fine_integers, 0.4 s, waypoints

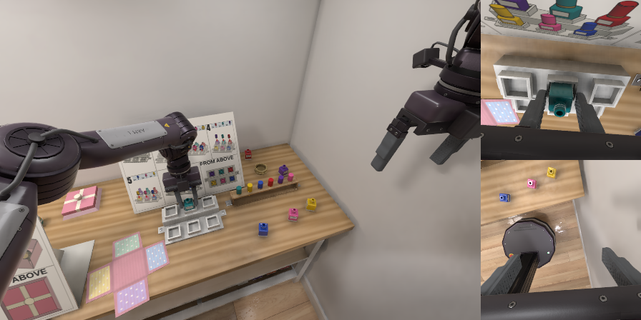R 351 -350 391, 0 0 -100, 0 -100 0, 110. L 555 104 69, -25 -4 -97, 17 -99 0, 39. Base. Camera 138 -14 628, 73 -10 -68, -14 -99 0
35118,-34963,39121,-31395,0,25,11000,55532,10442,6922,30833,2667,-4031,3887,0,0,0

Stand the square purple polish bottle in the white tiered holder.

35115,-34934,39129,-31405,0,7,11000,55495,10377,7868,30820,2637,-4025,4008,-2,-1,0
